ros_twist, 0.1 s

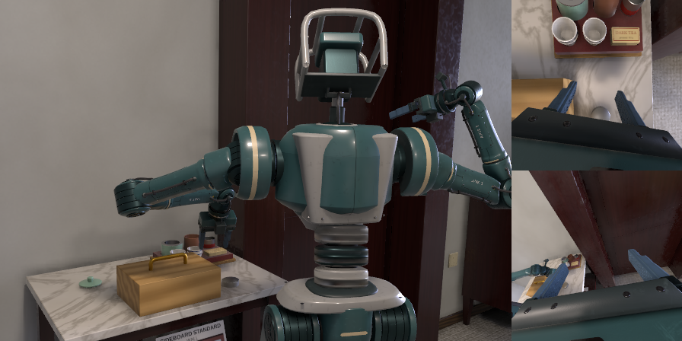R 293 -322 537, 82 46 -35, 45 -89 -10, 110. L 412 259 114, 42 7 -91, 16 -99 0, 71. Base. Camera -1120 431 582, 97 -19 -14, -19 -98 2

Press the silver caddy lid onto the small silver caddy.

right_twist: {linear: {x: 0.000, y: 0.000, z: 0.000}, angular: {x: 0.00, y: 0.00, z: 0.00}}
right_gripper: {position: 0.110}
left_twist: {linear: {x: -0.162, y: -0.109, z: -0.073}, angular: {x: 0.02, y: -0.02, z: 0.43}}
left_gripper: {position: 0.071}
cmd_vel: {linear: {x: 0.000, y: 0.000}, angular: {z: 0.00}}
